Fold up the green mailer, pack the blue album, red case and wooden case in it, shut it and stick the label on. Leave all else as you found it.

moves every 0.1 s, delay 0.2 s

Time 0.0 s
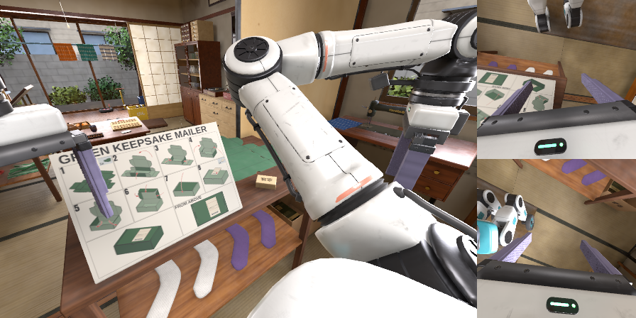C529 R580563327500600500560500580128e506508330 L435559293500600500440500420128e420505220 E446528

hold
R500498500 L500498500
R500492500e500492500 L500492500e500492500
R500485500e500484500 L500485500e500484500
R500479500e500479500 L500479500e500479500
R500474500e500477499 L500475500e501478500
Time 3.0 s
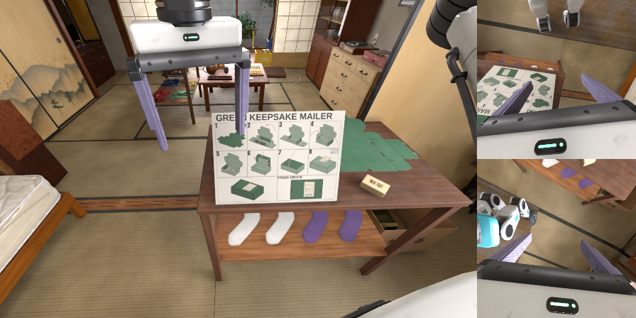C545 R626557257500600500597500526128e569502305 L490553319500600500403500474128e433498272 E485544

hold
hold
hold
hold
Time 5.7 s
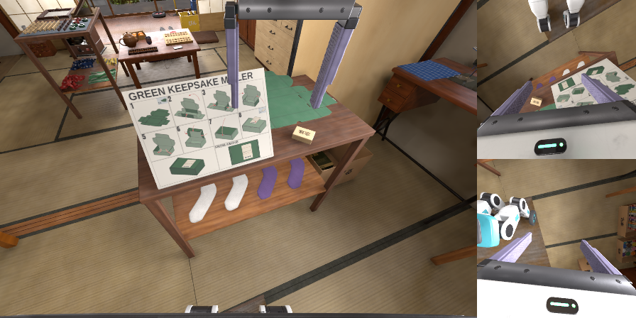C551 R629554223500600500600500499128e585499287 L516550320500600500400500501128e446496287 E500550

B500500417
B500500418
B500500419
B500500421
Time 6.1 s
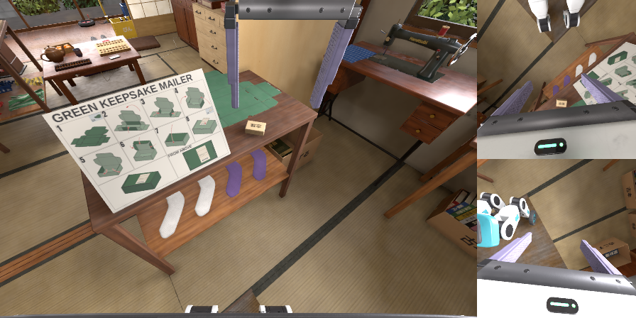C551 R629554223500600500600500499128e585499287 L516550320500600500400500501128e446496287 E500550

B500500423
B500500426
B500500430
B500500434
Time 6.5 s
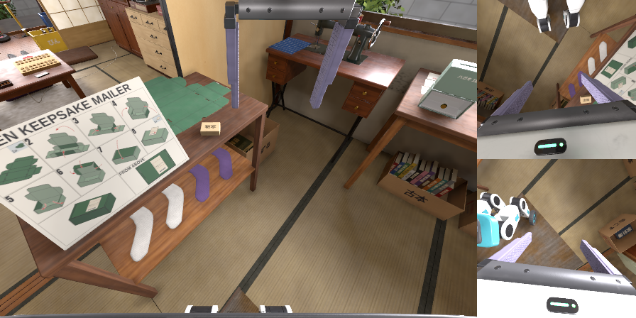C551 R629554223500600500600500499128e585499287 L516550320500600500400500501128e446496287 E500550

R500500500 B500500438
B500500442
B500500447
L499500500 B500500453
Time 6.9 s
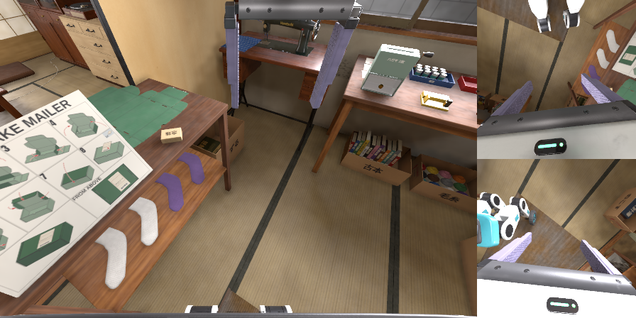C551 R629554223500600500600500499128e586499286 L516550320500600500400500501128e447496288 E500550

B500500458
R500500501 B500500464
B500500471
B500500477
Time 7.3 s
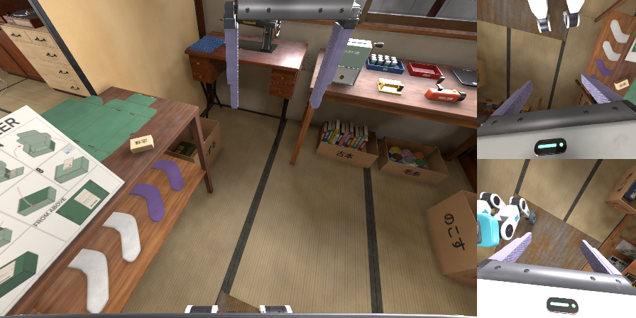C551 R629554223500600500600500499128e586499285 L515550320500600500400500501128e447496288 E500550

L499500500 B500500483
R500500501 B500500490
hold
B505500500
